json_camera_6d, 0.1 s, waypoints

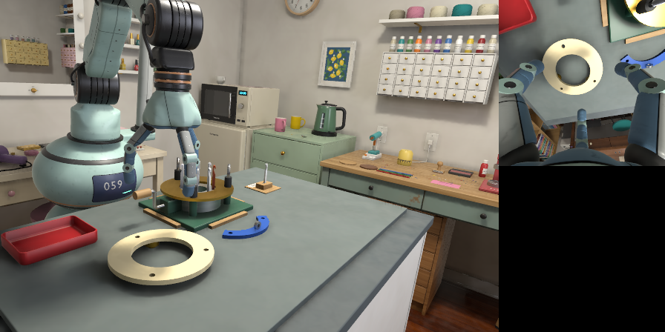R -136 20 601, -7 97 24, 99 4 12, 114, tips 0 -70 147, 54 31 147, -55 31 147. Base. Camera 334, 7 -97 -25
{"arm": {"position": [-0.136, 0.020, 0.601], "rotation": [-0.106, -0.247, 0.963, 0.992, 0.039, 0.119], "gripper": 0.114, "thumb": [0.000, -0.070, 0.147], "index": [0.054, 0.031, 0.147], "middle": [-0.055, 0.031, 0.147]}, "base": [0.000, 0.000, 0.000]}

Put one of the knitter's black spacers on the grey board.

{"arm": {"position": [-0.126, 0.001, 0.628], "rotation": [-0.058, -0.250, 0.967, 0.996, 0.053, 0.074], "gripper": 0.088, "thumb": [0.000, -0.059, 0.147], "index": [0.041, 0.023, 0.147], "middle": [-0.041, 0.024, 0.147]}, "base": [0.000, 0.000, 0.000]}
